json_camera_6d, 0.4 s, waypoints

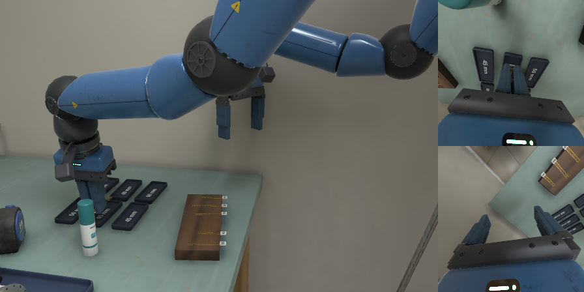R 49 -40 944, 0 95 32, -73 22 -65, 94. L -239 113 815, 5 87 50, -98 -6 21, 9. Camera 401, 0 -95 -32
{"right": {"position": [0.049, -0.040, 0.944], "rotation": [0.682, 0.228, -0.695, -0.732, 0.218, -0.646], "gripper": 0.094}, "left": {"position": [-0.239, 0.113, 0.815], "rotation": [-0.210, 0.495, -0.843, -0.976, -0.064, 0.206], "gripper": 0.009}}

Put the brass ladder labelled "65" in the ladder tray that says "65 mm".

{"right": {"position": [0.049, -0.040, 0.943], "rotation": [0.682, 0.229, -0.695, -0.732, 0.218, -0.646], "gripper": 0.094}, "left": {"position": [-0.239, 0.124, 0.819], "rotation": [-0.201, 0.496, -0.845, -0.978, -0.062, 0.197], "gripper": 0.006}}
